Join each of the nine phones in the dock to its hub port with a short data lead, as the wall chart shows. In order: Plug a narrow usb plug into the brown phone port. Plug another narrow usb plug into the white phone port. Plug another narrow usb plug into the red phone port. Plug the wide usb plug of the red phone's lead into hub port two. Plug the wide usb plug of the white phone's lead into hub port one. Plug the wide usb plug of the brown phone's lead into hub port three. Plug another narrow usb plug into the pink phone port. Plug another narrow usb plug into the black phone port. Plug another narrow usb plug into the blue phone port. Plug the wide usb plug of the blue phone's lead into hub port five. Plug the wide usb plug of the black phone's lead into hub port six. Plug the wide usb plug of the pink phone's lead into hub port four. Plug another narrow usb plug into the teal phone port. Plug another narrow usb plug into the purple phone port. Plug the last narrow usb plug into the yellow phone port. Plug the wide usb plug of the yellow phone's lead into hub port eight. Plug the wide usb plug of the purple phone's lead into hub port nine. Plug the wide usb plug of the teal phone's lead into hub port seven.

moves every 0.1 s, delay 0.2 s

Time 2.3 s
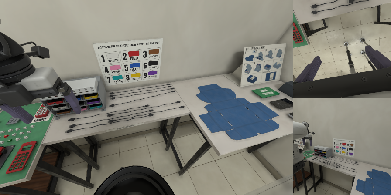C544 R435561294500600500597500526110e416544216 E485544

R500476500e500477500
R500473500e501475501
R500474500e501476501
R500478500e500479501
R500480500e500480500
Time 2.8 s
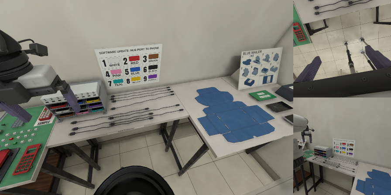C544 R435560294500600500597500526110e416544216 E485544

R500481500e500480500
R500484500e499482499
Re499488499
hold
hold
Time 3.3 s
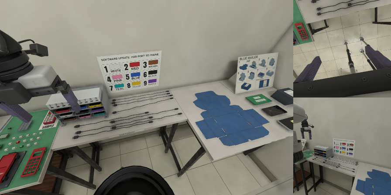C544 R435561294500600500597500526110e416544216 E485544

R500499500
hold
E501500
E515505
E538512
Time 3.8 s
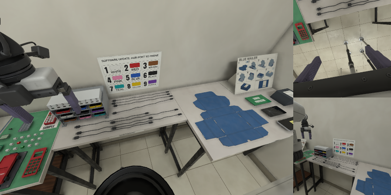C544 R435561294500600500597500526110e416543216 E485544

E558519
E560520
E542514
hold
hold
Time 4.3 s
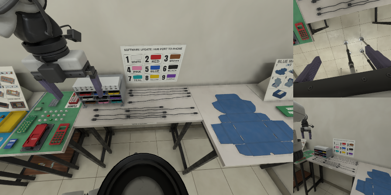C548 R450560306500600500600500504110e415542235 E497548

hold
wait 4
R500500501500501500500
R501499502502502500500
R503497504503505500500
R504494506505507501500
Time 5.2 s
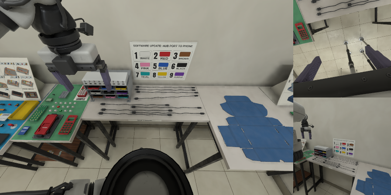C549 R454560309500600500600500499110e415542239 E500549

R506492509506509501500e496507511
R507491511508512501500e495510514
R508489512510514502500e495511516
R510487513511516502500e495512517
R511484514513518502500e495514520
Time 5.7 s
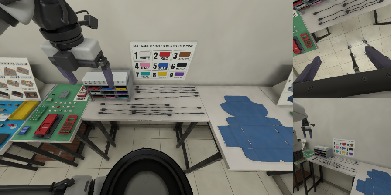C549 R456556313500600509599502485110e414545243 E500549

R512482516515519502500e495516522
R513479516517520502500e496517525
R514476515518522503500e497519528
R514474515520523503500e498521530
R513472514521523503500e500522533
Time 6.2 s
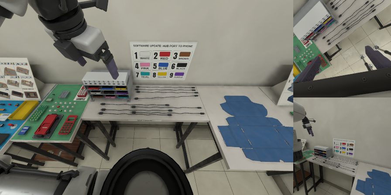C549 R462548320503594534589513456110e412552254 E500549

R511469512523522503500e502525537
R509468511525521503500e505527539
R506467510526521503500e507528538
R502467508527519503500e510530539
R497468507528517502500e514534542
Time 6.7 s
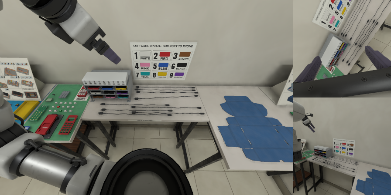C549 R468533327518575564564540435110e412564272 E500549

R492471507528515501500
R485474508528513500500e522536541
R478479508528509499500e530538547
R472487511526506498500e535540546
R466496514524502498500e536540538
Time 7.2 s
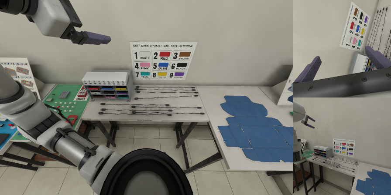C549 R465516331539538584543573447110e419581292 E500549

R461504517522499498500e540540535
R460510520521494500500e544536533
R462510518520489504500e545526531
R466504512520483508500e545512530
R469496504518478512500e544498531
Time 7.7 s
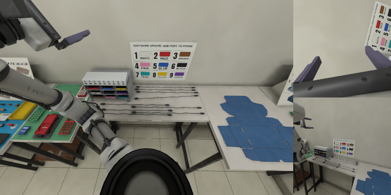C549 R447515338542498591544588482110e439601312 E500549

R470496499515475512500e547488531
R469501497510475507500e548484529
R469510500504478497500e550482526
R472518504499482487500e550479522
R476526508495486479500e551478519
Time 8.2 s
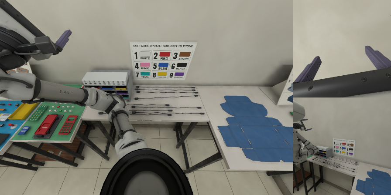C549 R430516341509474596527594522110e463601328 E500549

R481535511493489475500e552477515
R488544513491492472500e552478511
R496553515488494471500e552478507
R505560516485497470500e552477504
R515565516483499471500e551479500
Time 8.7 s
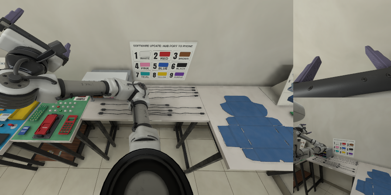C549 R419532345479485597553581524110e490590336 E500549

R523566515481500473500e549478496
R527563513479500478500e545479493
R525555510477500485500
R519544507475500493500
R510533504474500501500
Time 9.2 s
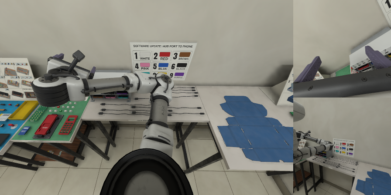C549 R427565354479525595586551505110e516579336 E500549

R505524501475501507500
R503518497475502510500
R504514494475503511500e523481496
R509512493474507511500e555429488
R526513498474514510500e571400472
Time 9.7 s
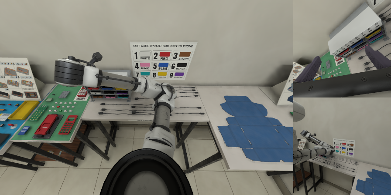C549 R432582355478563574585550482110e519593334 E500549

R547521506476522505500e559430467
R568529514480528498500e546470469
R580530517485530492500e537489474
R585529513488530489500e534492474
R583525506490529488500e530491474
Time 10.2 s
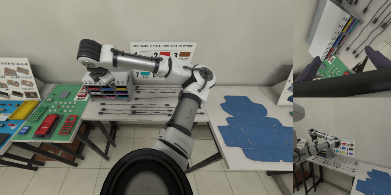C549 R450591357488587548566543439110e546562322 E500549

R579521500491527489500e527493474
R574518495491526489500e525494475
R569515491492524489500e521494477
R562513488493521490500e518494478
R556510486493519491500e516494479
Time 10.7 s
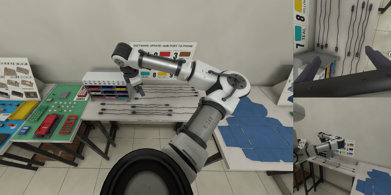C549 R492604359524593527532519407110e562559309 E500549

R549508485494518492500e513494481
R543506485495516493500e511495483
R536505485495513494500e510497485
R530503486495511495500e508497487
R524502489496509496500e505496490
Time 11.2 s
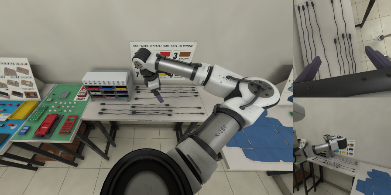C549 R520609352543590505500506400110e570557298 E500549

R519502491497507497500e504498492
R513501494499505498500
R507501496499503499500
hold
hold
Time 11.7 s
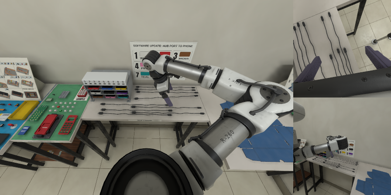C549 R532611346549587493485500401110e573555292 E500549

R500500500
hold
R500501500500500499460
R502514500500500499460e499493499
R504529500500500500460e497486498
R506541500e498491499
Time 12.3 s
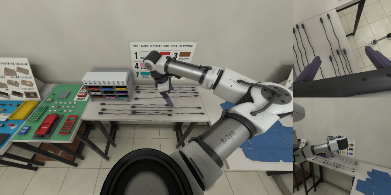C549 R533611346549587492484500401110e573556292 E500549

R506545500501500501460e499505503
R505544500501500500460e502517505
R503540500500500500460e502519506
R501532500500500501466
R501523500
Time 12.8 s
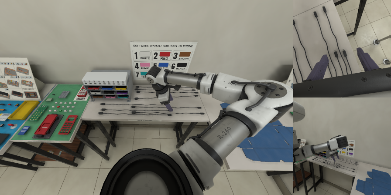C549 R535630346550586492483500401064e573555293 E500549

R501512500
R500504500
hold
hold
R499510500500495499490
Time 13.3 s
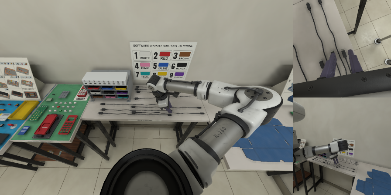C549 R536641346549587492483500401030e573561295 E500549

R497519500500491499500
R497523499500490500500
R498520499500492500500
R499517500e498506504
R499513500500498500500
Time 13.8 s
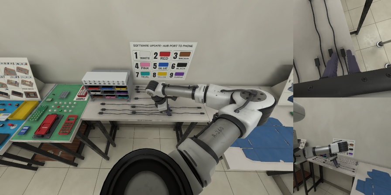C549 R535648346550586497495500400020e573564296 E500549

R500507500
hold
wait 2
R501501500
R502503499
R503504499
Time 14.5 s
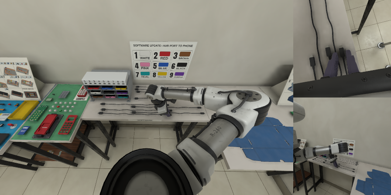C549 R535652346550586499498500400020e573566297 E500549

R503503499
R504503499
R504504499
R500500500
hold
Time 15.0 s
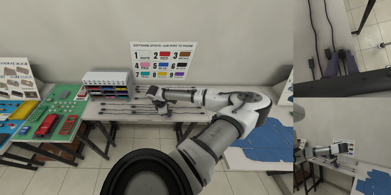C549 R536653345550586499498500400020e573567296 E500549

hold
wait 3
R500500500
R500499499
R500499497
R500500495
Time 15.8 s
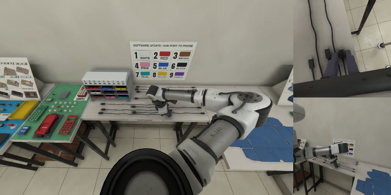C549 R536653345550586499498500400020e573567296 E500549

hold
hold
R499500500
hold
hold
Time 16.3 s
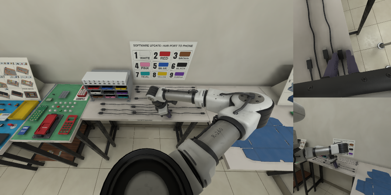C549 R536653344550586499498500400020e574567295 E500549

hold
R501500500
R502502500
R503503499
R503503499
R502503499
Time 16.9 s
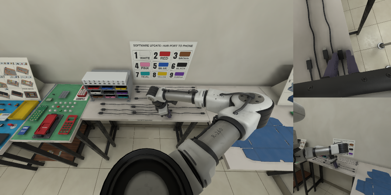C549 R536654344550586499498500400020e574567295 E500549

R502503499
R500500500
hold
hold
hold
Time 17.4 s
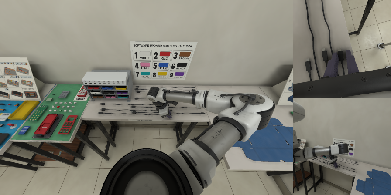C549 R537654344550586499498500400020e574567294 E500549

hold
hold
R500501500
R500501500500500500480
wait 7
R499486500500496500500
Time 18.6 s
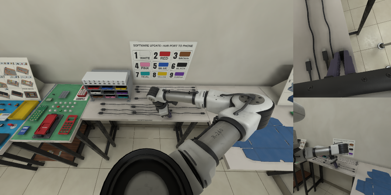C549 R537654344550586499497500400011e574567295 E500549

R500468501500492500500
R502450503501487500500e503466482
R503440506501482499500e502457476
R505436510500476497500
R507437513501471496500e508476465
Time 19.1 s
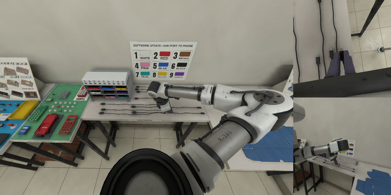C549 R537639345550586506512501401011e575560290 E500549

R509442515502468496500e512490461
R510449517503467496500e515505461
R509453518503467495500e514507462
R509453518504467496500e511504460
R508453518505467496500e509502459
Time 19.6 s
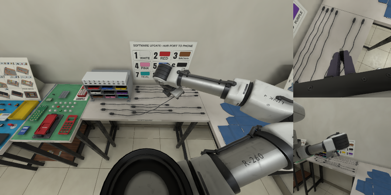C549 R541609352544583535561500421011e580548272 E500549

R508453517505467497500e508507462
R507454517505467498500e508514467
R506454516506467498500e507517474
R505455513506469498500e506518482
R505457510505471499500e505518491
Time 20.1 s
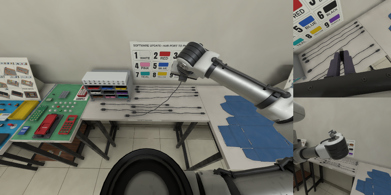C549 R544585361520577561595500469011e584552253 E500549

R504460507504474500500e504517499
R504462505504476500500e503514504
R503462503504477500500e502511509
R503461502504477500500e501508514
R501463500503477501500e500506518
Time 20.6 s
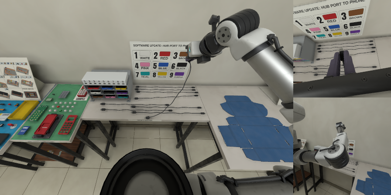C549 R547563365488572569599500517011e587560249 E500549

R497469498502477501500e499505521
R490477497501476500500e498504523
R482486495500474499500e497503524
R471501493498471497500e496505527
R461513491497469496500e494506532
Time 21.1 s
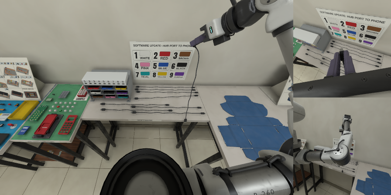C549 R544547364459569560582500557011e586563259 E500549

R452523490496468494500e493508533
R447527489496469493500e491508535
R442526491496474494500e489505535
R438522493497481495500e488499531
R435516496498489496500e487493528
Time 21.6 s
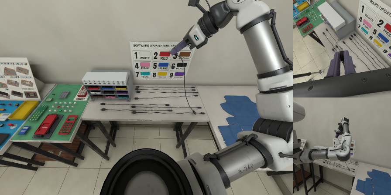C549 R521556359442577527540499592011e583566275 E500549

R434511499499496497500e485489528
R434510501499500497500e483486528
R435512502499502498500e482486527
R437519502499505498500e482485524
R440526503499509498500
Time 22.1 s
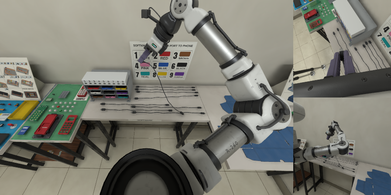C549 R487564358444582516527500596011e576563290 E500549

R444534503500513498500
R448540503500515498500
R450544503499516498500e476483521
R451544504498517498500e470479524
R451545504499518498500e463481528
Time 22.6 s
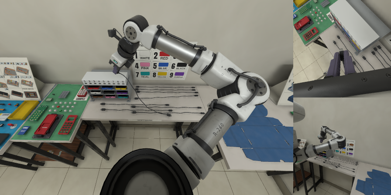C549 R458581359452584525545500589011e566555303 E500549

R452546505499520499500e458494534
R454547507499523499500e452506538
R456548509499525499500
R458549511499529499500
R460549512500531500500
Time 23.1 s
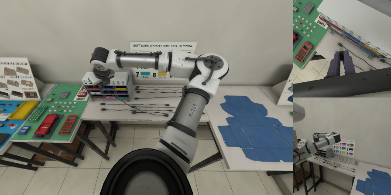C549 R433605361465586537573500568011e545550319 E500549

R464547512501532500500
R470544512501531500500e437519519
R476537511501528501500e446520513
R480531509500523501500e456519508
R486523507500517500500
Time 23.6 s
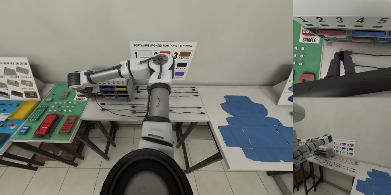C549 R414629366490586549598499522011e512557334 E500549

R490516505500512500500
R495507503
R499502501501502500500
hold
R500500500500500500500
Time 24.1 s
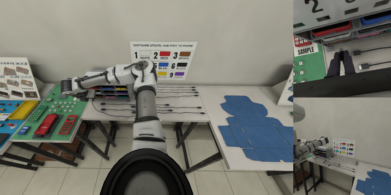C549 R408637369500586551600500499011e497564337 E500549

R499501500
R499508503
R498516506
R498521508501500500500
R498521508e493510501
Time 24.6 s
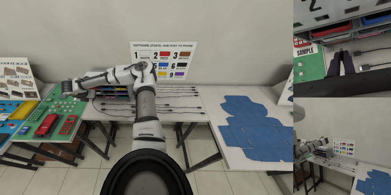C549 R408640370501586551600500499011e496565337 E500549

R498518506
R498513505
R500507503500500499500
R500502501
hold
